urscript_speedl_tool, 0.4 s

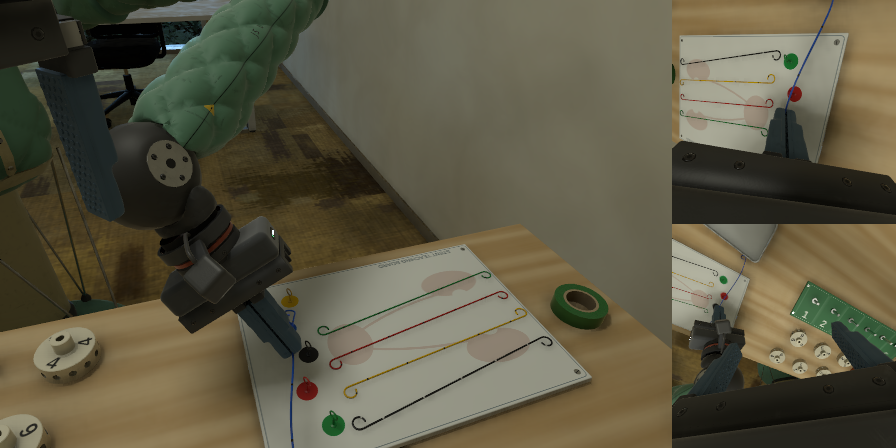R -153 117 143, 0 100 0, -52 0 -86, 110. L -46 349 295, 52 84 -11, -84 49 -22, 1. Camera 407, 1 57 82, 100 -1 0

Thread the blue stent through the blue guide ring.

speedl(in_tool([0.000, 0.000, 0.000, 0.00, 0.00, 0.00]), a=5) # right
rq_move(0) # right
speedl(in_tool([-0.005, 0.015, -0.010, -0.17, 0.00, -0.02]), a=5) # left
rq_move(246) # left
